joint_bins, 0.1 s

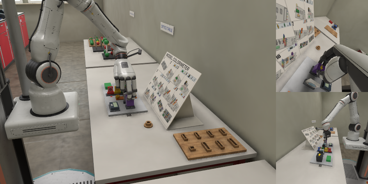R joints -31 14 123 -59 82 118, 454 87 85, 1 -3 -100, 2 -100 3, 24, tips 22 46 175, 34 90 177, 9 91 177, -15 60 80, -31 60 72. Torso joints 471. Base. Camera 245 -1022 592, 21 89 -40, 97 -23 -1

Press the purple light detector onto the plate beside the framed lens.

128 129 128 128 127 129 17 128 128 128 128 128 128 128 128 128 128 128 128 128 128 128 128 128 128 128
